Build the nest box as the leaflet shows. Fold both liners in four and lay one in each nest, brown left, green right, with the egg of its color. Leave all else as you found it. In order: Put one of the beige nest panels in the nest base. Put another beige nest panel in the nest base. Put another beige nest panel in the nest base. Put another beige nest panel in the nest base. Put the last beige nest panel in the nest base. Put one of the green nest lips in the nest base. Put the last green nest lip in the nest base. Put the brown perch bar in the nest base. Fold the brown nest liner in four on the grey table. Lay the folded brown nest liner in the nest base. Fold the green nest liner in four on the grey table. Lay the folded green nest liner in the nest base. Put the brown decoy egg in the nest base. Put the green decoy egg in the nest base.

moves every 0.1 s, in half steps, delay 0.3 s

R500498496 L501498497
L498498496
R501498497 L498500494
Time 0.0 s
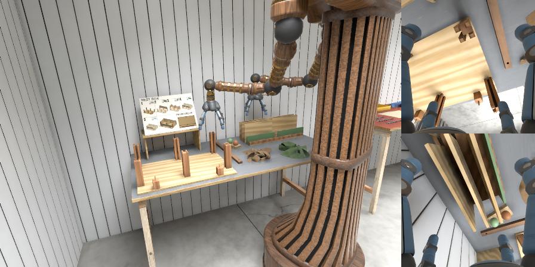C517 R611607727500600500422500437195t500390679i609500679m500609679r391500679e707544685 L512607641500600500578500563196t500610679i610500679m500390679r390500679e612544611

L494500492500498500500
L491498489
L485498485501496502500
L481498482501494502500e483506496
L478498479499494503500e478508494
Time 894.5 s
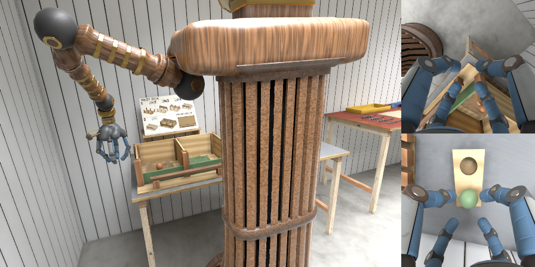C517 R552650700500600500402500519063t500459679i541500679m500541679r458500679e610546620 L386605504500600500402500479044t500532679i531500679m500468679r469500679e399470423

R504520498
R504520498
R501520497
R501516497
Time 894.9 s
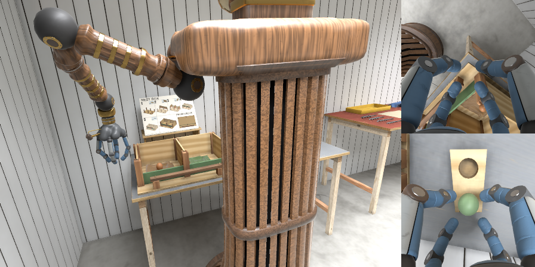C517 R551656700500600500402500519063t500459679i541500679m500541679r458500679e608549619 L386605504500600500402500479044t500532679i531500679m500468679r469500679e399471423

R504514498
R504508498
hold
R502500499
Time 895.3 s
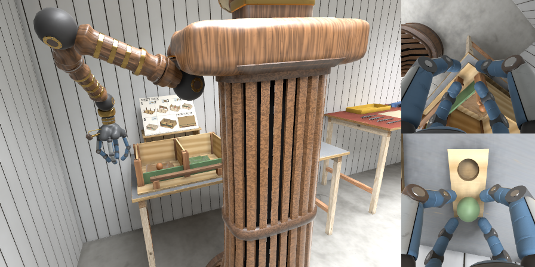C517 R551660700500600500402500519063t500459679i541500679m500541679r458500679e606552618 L386605504500600500402500479044t500532679i531500679m500468679r469500679e399471423

hold
hold
R503498497
hold
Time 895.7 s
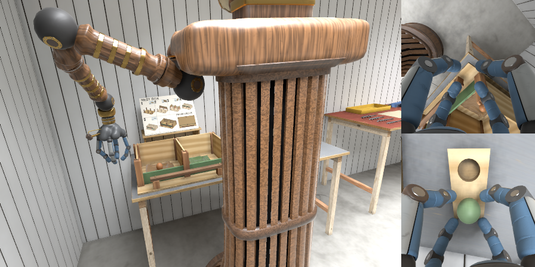C517 R551661700500600500402500519063t500459679i541500679m500541679r458500679e605553618 L386605504500600500402500479044t500532679i531500679m500468679r469500679e399471423

Rt500503500i497500500m500496500r503500500
Rt500505500i494500500m500494500r506500500
Rm500494500
Rt500505500i494500500m500494500r506500500
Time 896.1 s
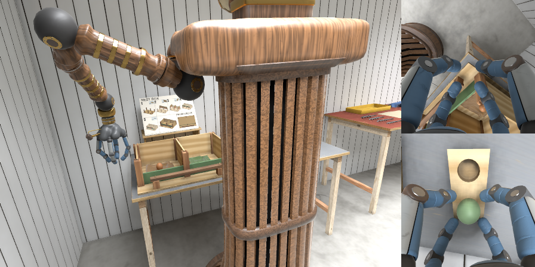C517 R552661700500600500402500519063t500459679i541500679m500541679r458500679e605553618 L386605504500600500402500479044t500532679i531500679m500468679r469500679e399471423

Rt500505500i494500499m500494499r506500499
Rt500505500i494500499m500494499r506500499
Rt500505500i495500500m500494500r505500500
Rt500505500i496500500m501500500r504500500
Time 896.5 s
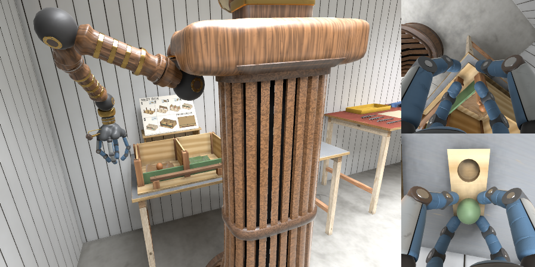C517 R552661700500600500402500519049t500465679i534500679m500534679r465500679e605553618 L386605504500600500402500479044t500532679i531500679m500468679r469500679e399471423

Rt500502500i501500500m500501500r499500500
Rt500502498i495500497m500494497r504500497
Rt500504497i492500496m500489496r508499496
Rm500490496
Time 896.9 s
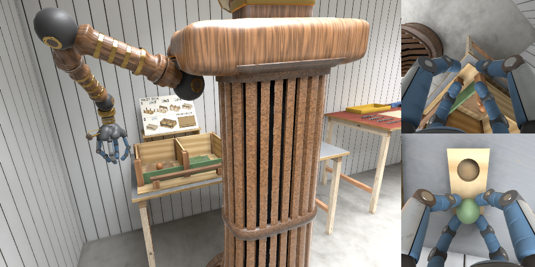C517 R552661700500600500402500519041t500470679i530500679m500531680r469501679e605553618 L386605504500600500402500479044t500532679i531500679m500468679r469500679e399471423

Rm500492497r507500498
hold
hold
hold
hold
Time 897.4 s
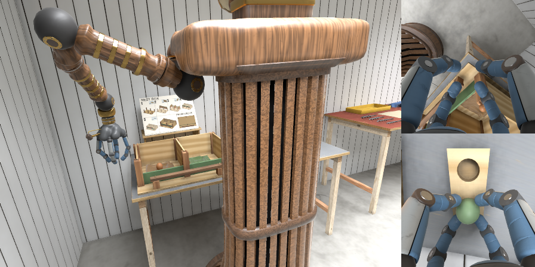C517 R551661700500600500402500519040t500470678i530500678m500529679r470500678e605553618 L386605504500600500402500479044t500532679i531500679m500468679r469500679e399471423

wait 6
R501500497
hold
hold
Rr507502497
R503496497
R503494497
R502492499
R502488499
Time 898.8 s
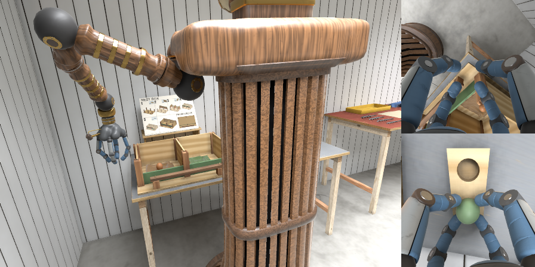C517 R551661700500600500402500519040t500470678i530500678m500529679r470500679e605553618 L386605504500600500402500479044t500532679i531500679m500468679r469500679e399471423

R503486497
R503482497
R504480498
R502478499
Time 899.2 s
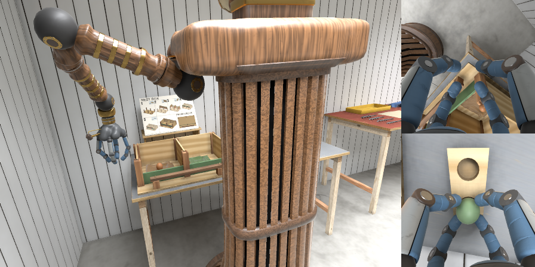C517 R551660700500600500402500519040t500470678i530500678m500530679r470500678e606552618 L386605504500600500402500479044t500532679i531500679m500468679r469500679e399471423

R502478499
R501476497
R503476497
R502474495e503486503
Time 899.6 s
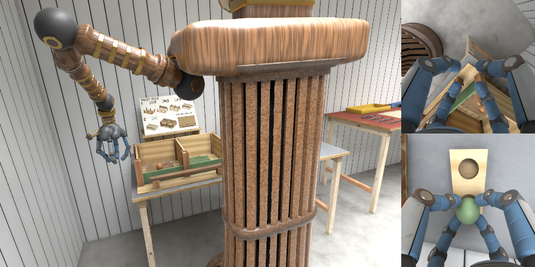C517 R552656700500600500402500519040t500470678i530500678m500530679r470501678e608550619 L386605504500600500402500479044t500532679i531500679m500468679r469500679e399471423

R503470492i494501498r507500497e505480507
R502464490
R501462487
R500458485
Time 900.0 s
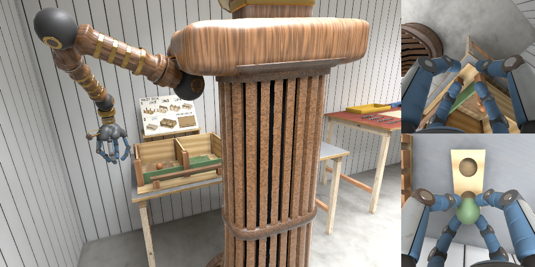C517 R551651700500600500402500519040t500470678i530500678m500530679r470501678e610548619 L386605504500600500402500479044t500532679i531500679m500468679r469500679e399471423

R502454484
R501454482
R501452482e516472502
R500452480e514470503
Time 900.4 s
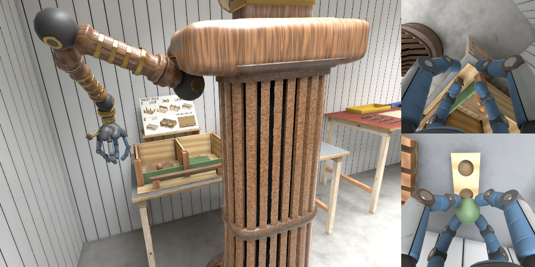C517 R551643697500600501402500519040t500470678i530500678m500529679r470500678e616542620 L386605504500600500402500479044t500532679i531500679m500468679r469500679e399471423

R500452480e513474501
R498456479498502501500e513478499
R494456476e511478500
R492460471e509480501
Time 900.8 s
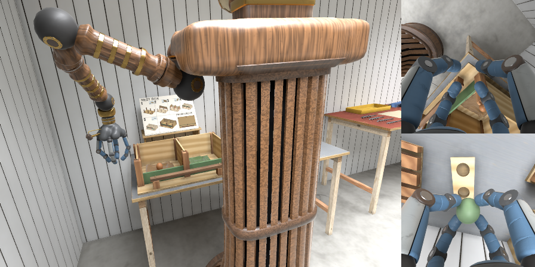C517 R551633694500600501402500519040t500470678i530500678m500529679r470500678e621536620 L386605504500600500402500479044t500532679i531500679m500468679r469500679e399471423

R488464466498502501500e510480498
R483466459
R479468455500504500500
R477472451500504500500
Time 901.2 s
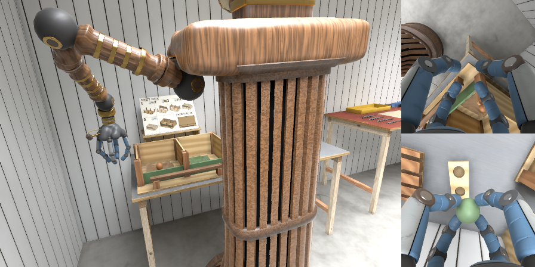C517 R549624688500600500402500520040t500470678i530500678m500529679r470500678e626530620 L386605504500600500402500479044t500532679i531500679m500468679r469500679e399471423

R475474450498504501500
R475474450498504501500e498486501
R475472450498504501500e495480504
R472474449498504501500
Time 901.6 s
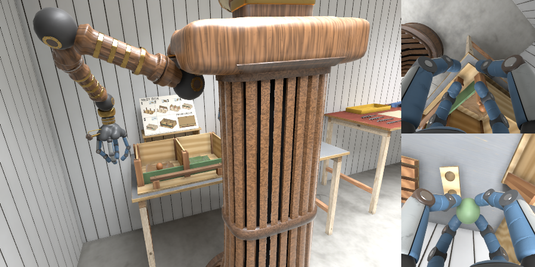C517 R544617679500600501403500523040t500470678i530500678m500529679r470500678e629526620 L386605504500600500402500479044t500532679i531500679m500468679r469500679e398470423

R473478453498504501500
R486482471
hold
hold
